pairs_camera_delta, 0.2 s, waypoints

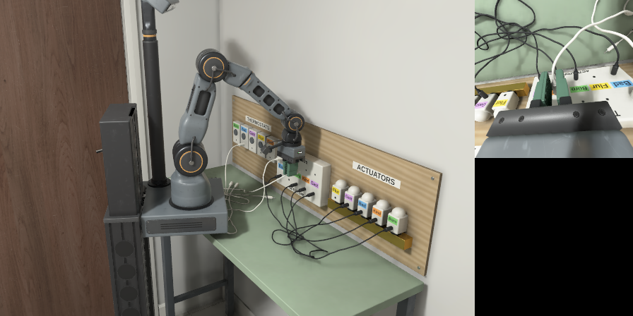R 188 48 1695, 0 94 35, -52 -30 80, 12. Base. Camera 837, 0 -94 -35

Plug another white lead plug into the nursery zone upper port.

position x=+14 y=-4 z=+9 grip=-12 | base forward=+0 left=+0 turn_left=+0.0
